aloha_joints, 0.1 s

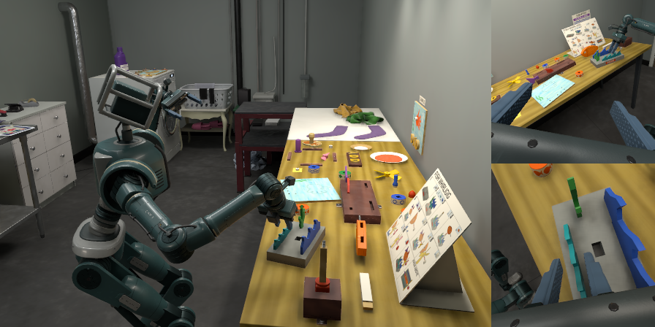R joints 61 59 -37 87 -86 89 -33, 534 -330 85, 30 48 -83, 82 -58 -4, 32. L joints -19 70 91 126 -47 83 -28, 253 327 341, 69 -67 -27, -71 -55 -44, 110. Torso joints 246. Base. Camera 283 -1549 709, 10 94 -32, 99 -12 -3
[-0.331, 1.215, 1.596, 2.192, -0.828, 1.444, -0.490, 1.00, 1.057, 1.034, -0.639, 1.518, -1.500, 1.545, -0.568, 0.29, 0.246, 0.000, 0.000, 0.000]

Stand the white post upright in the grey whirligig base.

[-0.331, 1.215, 1.596, 2.192, -0.828, 1.444, -0.490, 1.00, 1.094, 1.022, -0.643, 1.493, -1.499, 1.574, -0.440, 0.38, 0.246, 0.000, 0.000, 0.000]
